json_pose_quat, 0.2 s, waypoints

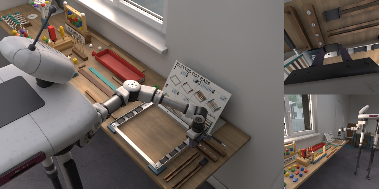R 788 -206 76, 1 -1 -100, -100 0 -1, 46. Base. Camera -52 -725 1310, 48 55 -68, 75 -66 0
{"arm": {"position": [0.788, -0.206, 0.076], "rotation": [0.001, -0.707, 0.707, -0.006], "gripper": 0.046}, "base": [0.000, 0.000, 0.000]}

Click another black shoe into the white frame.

{"arm": {"position": [0.812, -0.174, 0.075], "rotation": [0.000, -0.709, 0.706, -0.006], "gripper": 0.036}}
